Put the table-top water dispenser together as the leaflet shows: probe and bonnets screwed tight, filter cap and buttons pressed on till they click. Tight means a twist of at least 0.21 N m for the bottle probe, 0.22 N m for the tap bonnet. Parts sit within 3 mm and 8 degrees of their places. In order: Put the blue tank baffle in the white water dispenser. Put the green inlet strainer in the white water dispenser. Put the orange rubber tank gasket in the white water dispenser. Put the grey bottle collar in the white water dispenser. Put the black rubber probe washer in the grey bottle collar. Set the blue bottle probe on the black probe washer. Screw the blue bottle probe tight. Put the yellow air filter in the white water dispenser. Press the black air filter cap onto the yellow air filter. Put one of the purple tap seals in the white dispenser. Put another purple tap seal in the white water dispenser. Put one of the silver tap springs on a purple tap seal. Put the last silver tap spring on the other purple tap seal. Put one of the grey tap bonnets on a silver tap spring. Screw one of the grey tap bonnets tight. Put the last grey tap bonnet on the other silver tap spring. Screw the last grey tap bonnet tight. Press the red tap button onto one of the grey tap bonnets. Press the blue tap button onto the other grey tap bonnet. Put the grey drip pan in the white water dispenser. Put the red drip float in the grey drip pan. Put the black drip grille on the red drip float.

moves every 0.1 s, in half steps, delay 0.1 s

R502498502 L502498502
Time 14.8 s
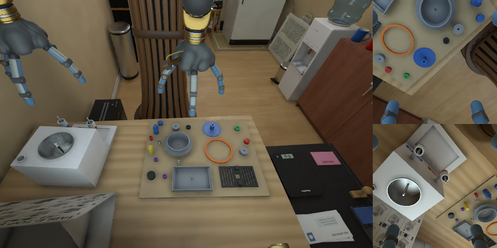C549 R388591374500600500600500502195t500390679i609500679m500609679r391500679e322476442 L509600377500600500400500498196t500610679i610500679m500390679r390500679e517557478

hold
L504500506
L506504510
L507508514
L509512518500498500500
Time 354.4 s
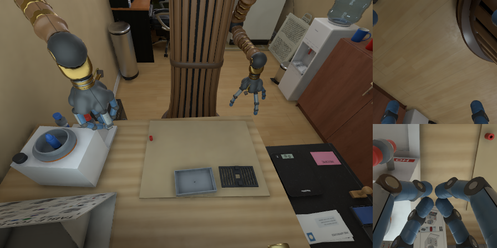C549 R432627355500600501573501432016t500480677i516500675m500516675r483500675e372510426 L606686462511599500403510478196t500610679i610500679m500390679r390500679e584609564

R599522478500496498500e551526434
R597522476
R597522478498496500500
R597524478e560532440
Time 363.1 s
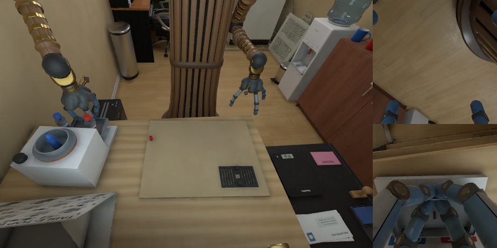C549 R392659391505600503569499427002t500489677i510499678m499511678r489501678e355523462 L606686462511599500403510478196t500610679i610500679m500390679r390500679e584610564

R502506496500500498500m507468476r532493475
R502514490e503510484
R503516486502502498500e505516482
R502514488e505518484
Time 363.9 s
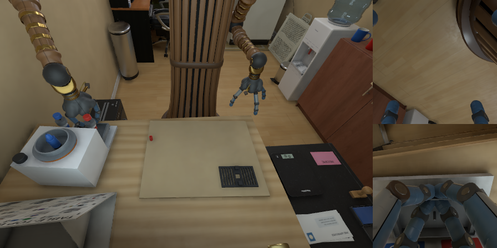C549 R392666388506600504568499427002t500489677i510499678m499511678r489501678e356530460 L606686462511599500403510478196t500610679i610500679m500390679r390500679e584609564

R498498492
R498496492
R496496494r531492475
R492496494
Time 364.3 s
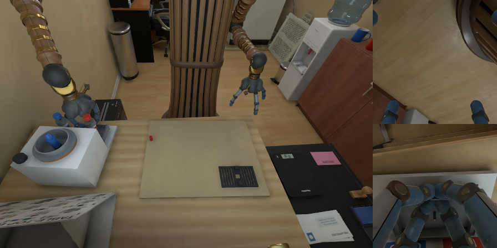C549 R392666387506600503567498426002t500489677i510499678m499511678r489501678e356533461 L606686462511599500403510478196t500610679i610500679m500390679r390500679e584609564

R494498496502500502500
R496500498500500502500
R498502498500498502500
R500504498500498504500i466506474m509469477r531492476
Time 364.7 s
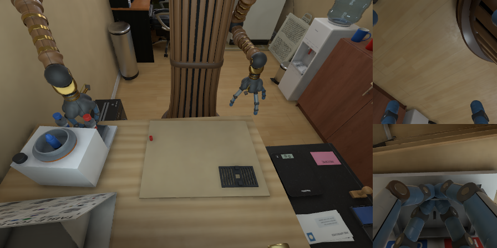C549 R391667387503600502568499426002t500489677i510499678m499511678r489500677e356533461 L606686462511599500403510478196t500610679i610500679m500390679r390500679e584609564

R502506500498500502500
R502508500496500500500
R502508502494500500500
R502508502494500500500
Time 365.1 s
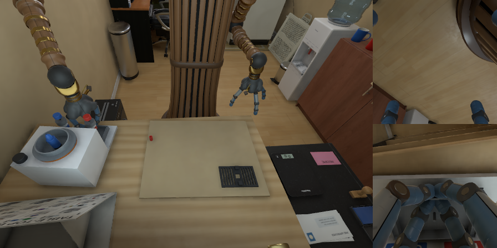C549 R391669387502600500568499427002t500489677i510499678m500510678r489500677e356534461 L606686462511599500403510478196t500610679i610500679m500390679r390500679e584609564

hold
R502500500
Ri466507473r531491476
hold
R502498502
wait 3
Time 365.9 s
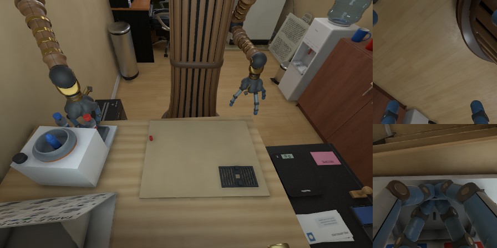C549 R391670387502600498568497427002t500489677i510499678m499510678r489500677e356535463 L606686462511599500403510478196t500610679i610500679m500390679r390500679e584609564

R502496502
hold
Rt499522485i466508473m510470477r530490476
hold
Rt499521485i466505474m507470478r530492477
R502498502t500510494i483504490m504485491r515496491
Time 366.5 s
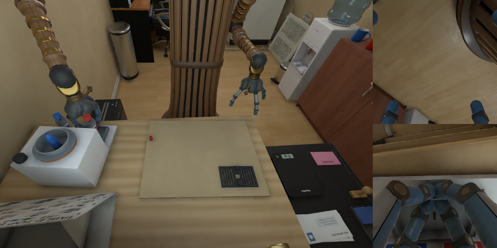C549 R391670387502600498568497427002t500489677i510499678m499510678r489500677e355535463 L606686462511599500403510478196t500610679i610500679m500390679r390500679e584609564

Rt500499500i499500500m500499500r501500500
Ri501500500m500501500r499500500
Rt500499499i502500499m501501499r499500499
Rt500499499i502501499m501502499r499499499
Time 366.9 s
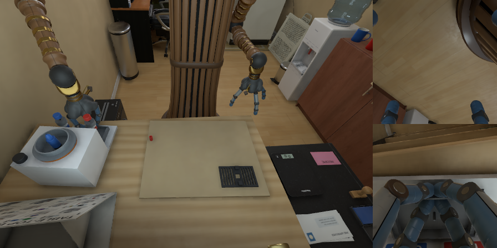C549 R391670387502600498568497427007t500486678i512498679m499513679r486501679e355535463 L606686462511599500403510478196t500610679i610500679m500390679r390500679e584609564

Rt500498499i503501499m501503499r498499499
Rt500491501i511501501m501511500r490499500
Rt500487501i515502500m501515500r486499500
Rt500490501i512501501m501510501r489500501
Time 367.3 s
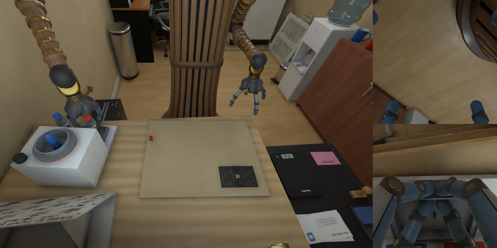C549 R391670387502600498568497427017t500481678i518499678m499518678r482500678e355535463 L606686462511599500403510478196t500610679i610500679m500390679r390500679e584609564

Rt500492501i506501500r495500501
Ri501500501
Rt500496501
R500494500
R500484500t500500501
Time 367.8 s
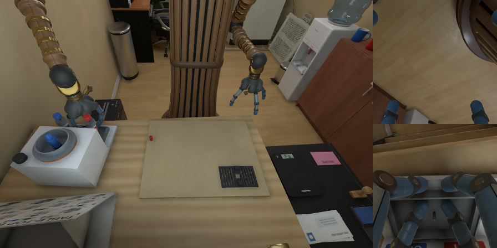C549 R391670387502600498568497427035t500472678i526500679m500526679r474500679e355535463 L606686462511599500403510478196t500610679i610500679m500390679r390500679e584609564

R502474500t500504499i493500497m500494498r506500498
R504468502t500510496i486500493m500487494r513500494
R502474502t500501499i498500499m500499499r501500499
Rt500499501i505500502m500504502r496500502
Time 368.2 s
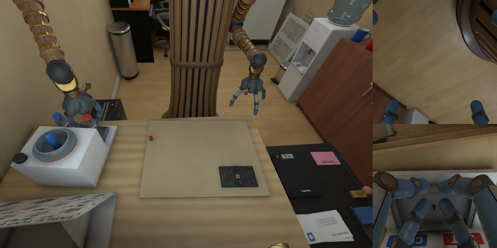C549 R391664387502600498568497427022t500477677i518500675m500519676r481500675e355532464 L606686462511599500403510478196t500610679i610500679m500390679r390500679e584609564

Rm500508504r492500504
hold
hold
R510496512
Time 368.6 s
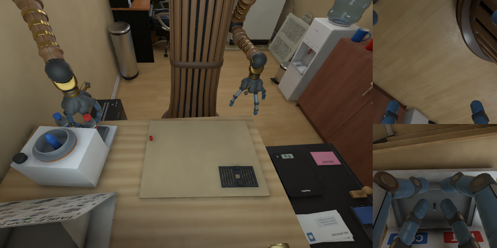C549 R391664387502600498568497427032t500474679i525500678m500525679r475500679e355531464 L606686462511599500403510478196t500610679i610500679m500390679r390500679e584609564

R519494527m500499500
R537492532498504500500t500502499i498500499m500497499r503500499
R561488528496510498500t500505498i493500497m500492497r507500497e497504514
R581486519494512496500t500501499i498500499m500498499r502500499e500508504
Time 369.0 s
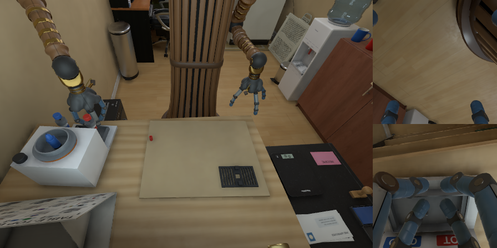C549 R397663392503600497566496425029t500475678i524500678m500524679r475500678e354531467 L606686462511599500403510478196t500610679i610500679m500390679r390500679e584609564

R594486510494514496500t500503499i495500498m500495498r505500498
R598486502494514496500t500498502i504500502m500504502r496500502
R598484496494514494500r497500502
R596484490494514494500
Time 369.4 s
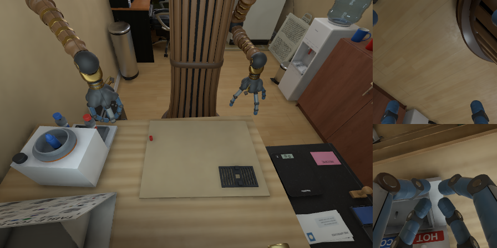C549 R417660393505600492558490419025t500477678i522500677m500521678r478500678e355535466 L606686462511599500403510478196t500610679i610500679m500390679r390500679e584609564

R597486488494514496500e515546467
R597488484494514496500e518546461
R597488478492514496500e524550455
R597490474492514496500
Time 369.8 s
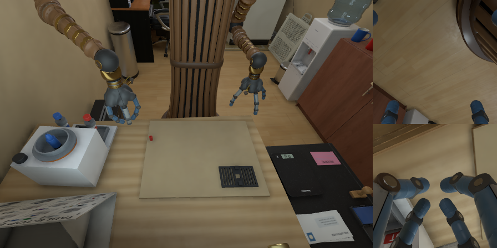C549 R439657389508599487548485413029t500475679i525500678m500524679r476500679e358545459 L606686462511599500403510478196t500610679i610500679m500390679r390500679e584610564

R593492470492514498500
R585496465492514498500
R576500459492514498500
R556504460496510498500e534532451
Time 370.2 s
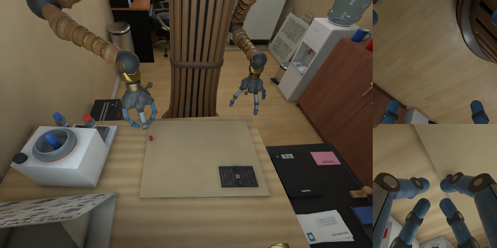C549 R458656381508598481537479410029t500475679i525500678m500524679r476500679e366558447 L606686462511599500403510478196t500610679i610500679m500390679r390500679e584609564

R534508461
R517506475
R506502490
hold
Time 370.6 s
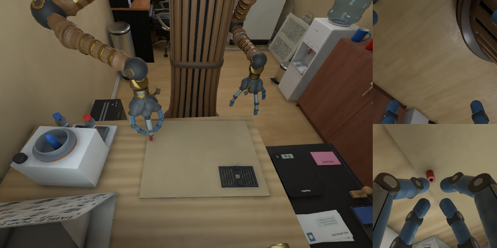C549 R465657374508598480534478409029t500475679i525500679m500524679r476500679e372563438 L606686462511599500403510478196t500610679i610500679m500390679r390500679e584609564

hold
hold
R502512502
R500528502
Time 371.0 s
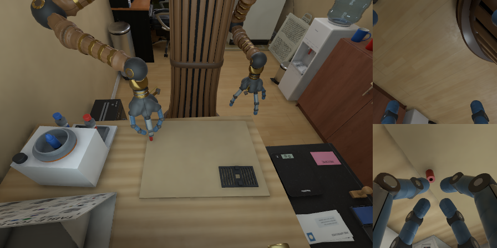C549 R464658374508598479534478409029t500475679i525500679m500524679r476500679e372563439 L606686462511599500403510478196t500610679i610500679m500390679r390500679e584609564

R500540502498500500500
R500544502
R502538502
R502528502
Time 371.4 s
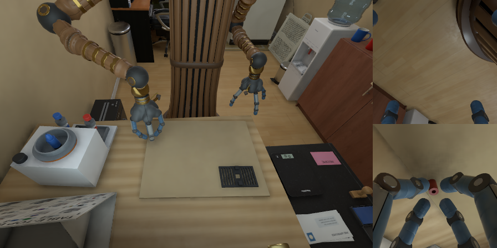C549 R464667374508597479534477409029t500475679i525500679m500524679r476500679e373568440 L606686462511599500403510478196t500610679i610500679m500390679r390500679e584609564

R502514502
hold
hold
R502498502t500506500i496500501m500495500r505500500
hold
